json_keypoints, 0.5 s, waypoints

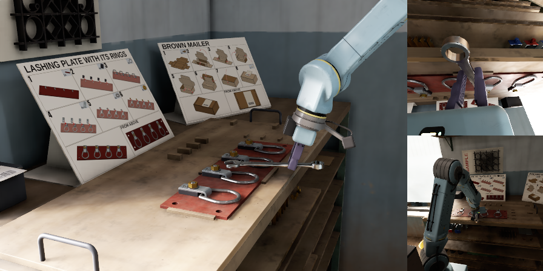R 476 -103 869, 28 9 -96, -28 96 1, 16. Base. Camera 256 816 1187, 41 -87 -26, -91 -42 -2
{"arm": {"points": [442.5, -112.9, 983.4, 481.0, -119.9, 868.6, 470.9, -85.2, 868.8]}, "base": [0.0, 0.0, 0.000]}

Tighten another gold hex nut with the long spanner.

{"arm": {"points": [453.7, -98.3, 982.6, 490.7, -98.4, 868.0, 485.0, -79.0, 868.0]}, "base": [-0.2, 0.0, 0.000]}
